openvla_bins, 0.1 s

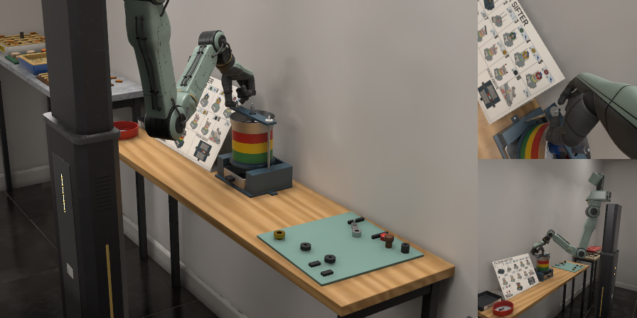R 0 -175 2568, 13 96 25, 55 -28 78, 19, tips 22 30 129, 23 82 131, 8 53 88, -14 49 78. Base. Camera 966, 0 -94 -35

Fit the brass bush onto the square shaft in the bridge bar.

128 122 126 128 128 128 42 128 128 128 128 128 128 128 128 128 128 128 128 128 128 128
